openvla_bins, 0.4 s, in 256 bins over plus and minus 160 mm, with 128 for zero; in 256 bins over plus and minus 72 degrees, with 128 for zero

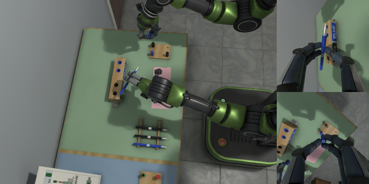R 49 -241 1143, 11 31 94, 83 -55 9, 0, tips 0 -11 145, 12 11 147, -12 2 144. L -31 -54 1115, -63 -34 70, 54 45 71, 4, tips 0 11 145, 12 -10 146, -12 -9 146. Base. Camera 1145, -9 -34 -94

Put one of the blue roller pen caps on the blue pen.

77 122 92 130 130 127 0 128 128 128 128 128 128 128 128 128 112 103 133 173 133 102 0 128 128 128 128 128 128 128 128 128 128 128 128
